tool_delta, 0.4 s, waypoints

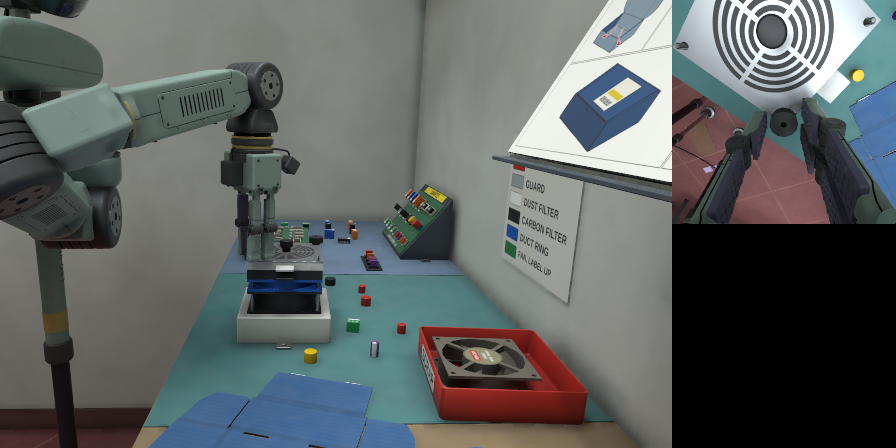R -126 209 801, 0 100 0, 67 0 -74, 32. Base. Camera 366, 1 21 98, 100 -3 0

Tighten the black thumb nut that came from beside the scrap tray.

R500500500500500397500 B500500500
